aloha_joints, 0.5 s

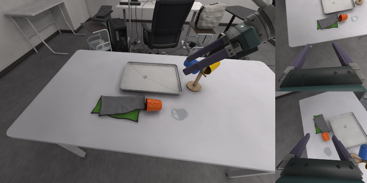R joints -30 39 32 103 -97 66 -45, 284 -342 316, 54 41 -73, 44 -88 -17, 80. L joints 19 43 -31 121 -128 75 -4, 347 115 357, 35 -43 -83, -77 -64 1, 80. Torso joints 788. Camera 160 -48 519, 51 -40 -76, -62 -79 0
[0.334, 0.747, -0.536, 2.119, -2.228, 1.312, -0.078, 1.00, -0.524, 0.689, 0.561, 1.805, -1.695, 1.159, -0.782, 1.00, 0.788]

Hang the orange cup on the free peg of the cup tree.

[0.334, 0.747, -0.536, 2.119, -2.227, 1.313, -0.078, 1.00, -0.126, 0.862, 0.257, 1.412, -1.580, 1.288, -1.281, 1.00, 0.788]
